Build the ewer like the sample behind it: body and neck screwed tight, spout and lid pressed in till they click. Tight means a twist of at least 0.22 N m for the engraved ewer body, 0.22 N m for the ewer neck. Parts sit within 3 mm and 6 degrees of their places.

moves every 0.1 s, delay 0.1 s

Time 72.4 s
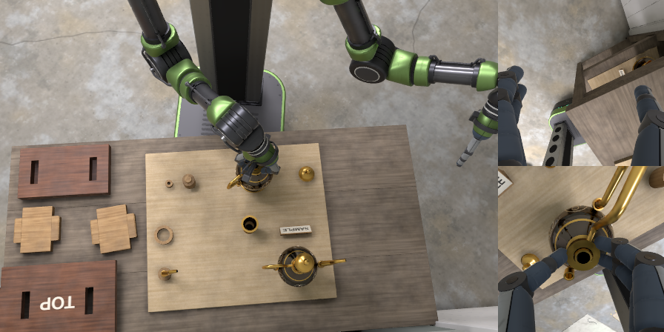C574 R511806335494600496408496540031t500477644i512524647m488526646e452789406 L661806354511599494450500413126t500575645i512426647m488426647e588781403

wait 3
Rt500512496i500489497m500488497
Rt500501500i500499500m500499500
Rt500499500i500501500m500501500
Rt500498500i500503500m500503500
Rt500497500i500503500m500504500
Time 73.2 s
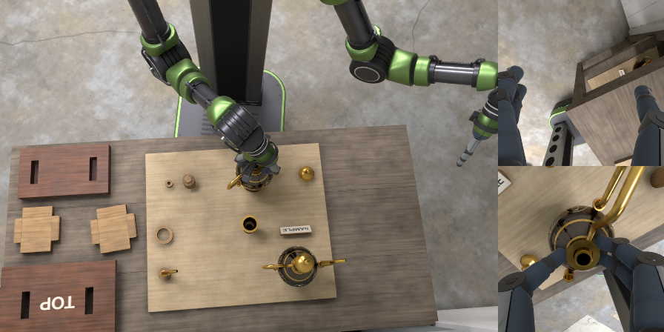C574 R511807335494600496408496540035t500475645i512526647m488527647e452789407 L661806354511599494450500413126t500575645i512426647m488426647e588781403

Rt500492500i500509500m500508500
Rt500487501i500512500m500511500
Rm500508500
hold
Rt500497500
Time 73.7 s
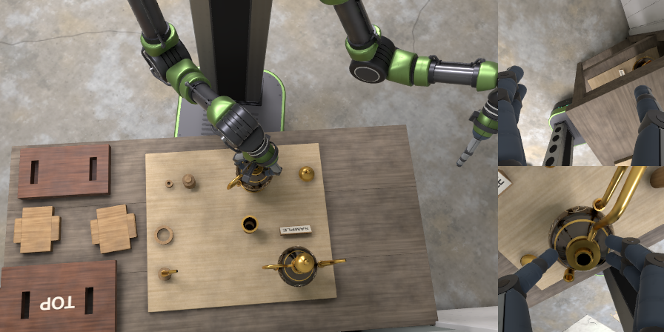C574 R511807335494600496408496540058t500462646i512537647m488538647e452789407 L661806354511599494450500413126t500575645i512426647m488426647e588781403

hold
Rt500499500
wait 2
R499489501
R501478499499501499500
R507468491494502497500
R515465481488503496500
